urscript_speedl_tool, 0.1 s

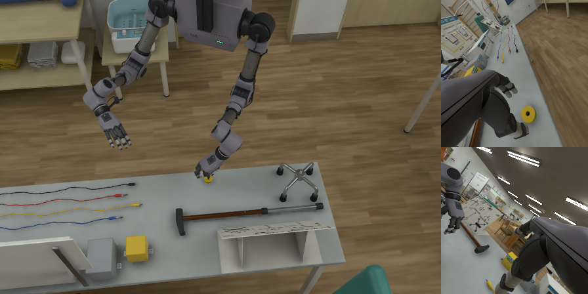R -389 1412 1021, 33 82 -47, 47 -58 -67, 96, tips 15 -12 123, 26 105 124, 5 106 125, -16 106 122, -40 102 103. L -34 1598 988, 0 100 0, 93 0 36, 66, tips 14 -6 124, 24 -87 125, 5 -87 125, -11 -40 66, -27 -38 59. Base. Camera 1669, 1 82 58, 100 -1 0

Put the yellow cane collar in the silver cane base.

speedl(in_tool([0.000, 0.000, 0.000, 0.00, 0.00, 0.00]), a=5) # right
rq_move(0) # right
set_thumb([0.000, 0.000, 0.000]) # right
set_index([0.000, 0.000, 0.000]) # right
set_middle([0.000, 0.000, 0.000]) # right
set_ring([0.000, 0.000, 0.000]) # right
set_little([0.000, 0.000, 0.000]) # right
speedl(in_tool([0.000, 0.000, 0.034, 0.00, 0.00, 0.00]), a=5) # left
rq_move(78) # left
set_thumb([0.000, 0.000, 0.000]) # left
set_index([0.000, 0.000, 0.000]) # left
set_middle([0.000, 0.000, 0.000]) # left
set_ring([0.000, 0.000, 0.000]) # left
set_little([0.000, 0.000, 0.000]) # left
set_base([0.000, 0.000, 0.00])
